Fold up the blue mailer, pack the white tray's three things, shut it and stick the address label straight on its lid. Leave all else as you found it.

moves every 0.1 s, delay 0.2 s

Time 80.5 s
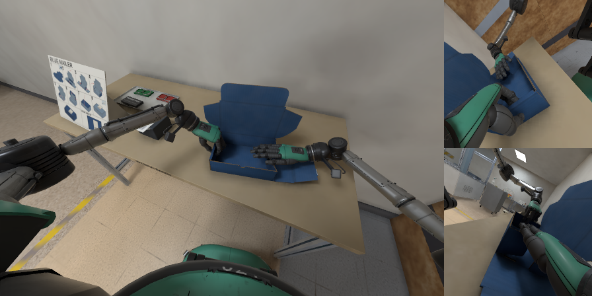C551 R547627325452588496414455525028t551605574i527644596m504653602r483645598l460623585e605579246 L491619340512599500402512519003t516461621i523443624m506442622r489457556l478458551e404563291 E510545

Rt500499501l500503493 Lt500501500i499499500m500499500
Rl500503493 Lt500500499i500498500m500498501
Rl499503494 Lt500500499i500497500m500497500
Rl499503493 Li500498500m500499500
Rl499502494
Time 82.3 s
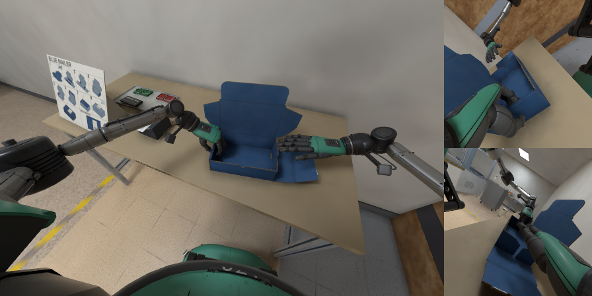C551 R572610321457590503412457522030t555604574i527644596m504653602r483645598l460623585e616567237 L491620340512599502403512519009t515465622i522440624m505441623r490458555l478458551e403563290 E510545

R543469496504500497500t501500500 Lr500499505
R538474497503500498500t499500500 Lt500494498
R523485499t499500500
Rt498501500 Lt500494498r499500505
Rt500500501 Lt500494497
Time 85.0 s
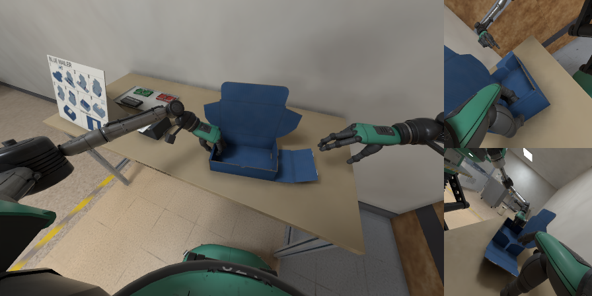C551 R591597319460591509411459520096t516488623i523605624m506606625r490540567l479539561e621560233 L491619340512599502403511519008t515463621i522440624m505441623r489458556l478458551e403563290 E510545

hold
Rt500501500i500496501m500498500
Rt500507501i500489501m500492500
Rt500511501i500485501m500488500
Rt500515501i500487500m500488500 Lr500501503
Rt500513500i500488500m500488500
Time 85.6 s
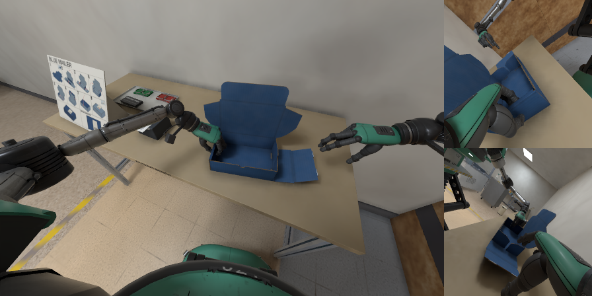C551 R591597319460591509411459520091t515493624i523597625m506601625r490540566l479539560e621560233 L491619340512599502403511519008t515463621i522440624m505441623r489457556l478458551e403563290 E510545

Rt500512500i500488500m500488500
Rt500513500i500488500m500488500
Rt500512500i500488500m500488500
Rt500510500i500488500m500488500
Rt500509500i500488500m500488500
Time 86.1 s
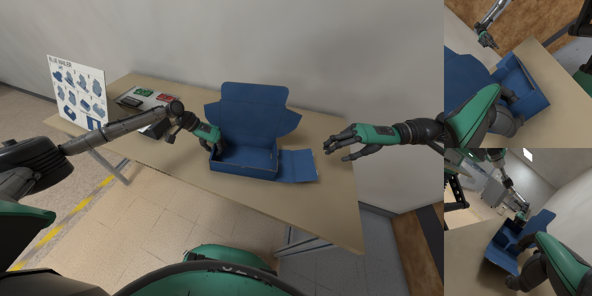C551 R591597319460591509411459520050t515514625i523576625m506581625r490540566l479539560e621560233 L491619340512599502403511519008t515463621i522440624m505441623r489457556l478458551e403563290 E510545

Rt500509500i500495500m500488500
Rt500510500i500495500m500495500 Lr501501503
Rt500504500m500495500
Rt500504500m500497500
Rt500504499i500497499m500497499r500500499 Lr500501503
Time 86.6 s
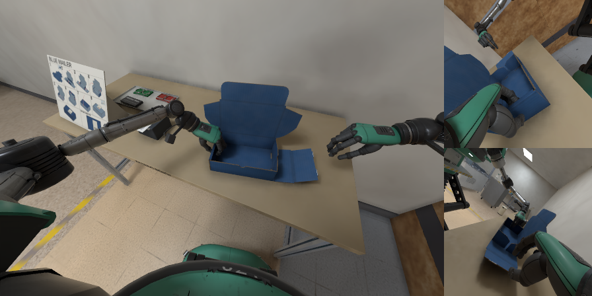C551 R591597319460591509411459520021t515528625i523563626m506565625r490540566l479539560e621560233 L491619340512599502403511519008t515463621i522440624m505441623r490457556l478458551e403563290 E510545

Rt500501500i501500500m500499500
R500502502t500503499i500499499m500499499
R501515501500500502500t500508498i499496499m500496499r500500498l500500498
R503532500501501505500t499501500i500501500m500500501r500500501l500499500 Lr499501503
R504545499501501507500m500501501r500500501l500500501e493516504
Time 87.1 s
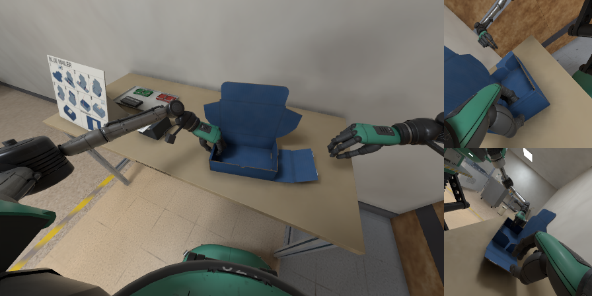C551 R591598319459591509411458520011t516534623i523559624m506561624r490540565l479539559e620560233 L491619340512599502403511519008t515463621i522440624m505441623r490457556l478458551e403563290 E510545

R505547499501501507500t500496501
R504547499501500507500
R504545499502500507500
R503532500
R501515501
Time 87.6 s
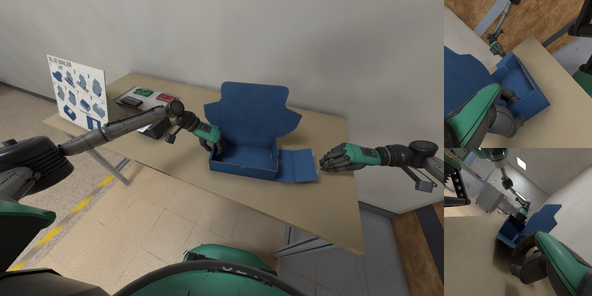C551 R592620317448584512418446519014t515532624i524562625m506561625r490540566l479539560e615570236 L491619340512599502403511519008t515463621i522440624m505441623r489458556l478458551e403563290 E510545

R495503503
R487500504499500500500t499497501 Lt500491497r501501503
R483499506t499496501
R482498507
R484492506t500497501 Lt501491496
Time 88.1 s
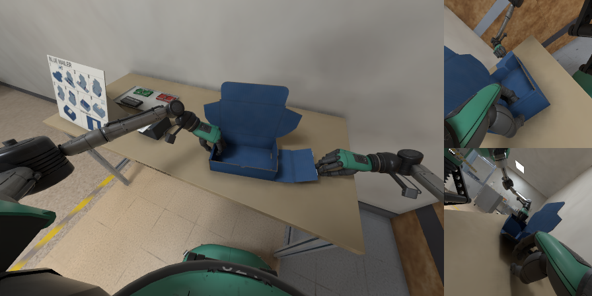C551 R589623318447584512418445519013t515533624i524562625m506561625r490540566l479539560e613572237 L491619340512599502403511519008t515464621i522440624m505441623r490458556l478458551e403563290 E510545

R487485505t500498500i500501500m500502500
R488484504m500503500
R486486505500500501500i500502500m500503500e505494496
R484489506t500498500i500503500m500505500 Lr499500503
R483491506500500502500
